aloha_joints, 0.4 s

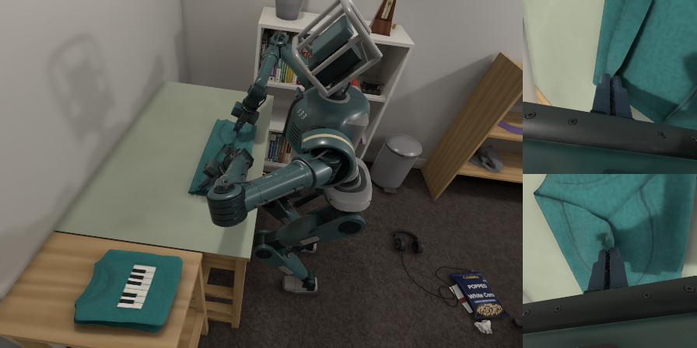R joints 106 57 -119 140 -119 72 -1, 367 -197 40, 37 0 -93, -93 0 -37, 4. L joints 95 45 -119 135 31 -77 16, 429 156 30, 67 1 -74, -74 0 -67, 3. Torso joints 227. Base. Camera 204 852 826, 2 -71 -71, -99 -12 9
[1.656, 0.778, -2.073, 2.360, 0.536, -1.351, 0.271, 0.03, 1.842, 0.988, -2.077, 2.438, -2.080, 1.248, -0.024, 0.03, 0.227, 0.000, 0.000, 0.000]

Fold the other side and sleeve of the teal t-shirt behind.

[1.654, 0.787, -2.076, 2.366, 0.522, -1.340, 0.270, 0.01, 1.841, 0.987, -2.073, 2.432, -2.056, 1.247, -0.026, 0.01, 0.227, 0.000, 0.000, 0.000]
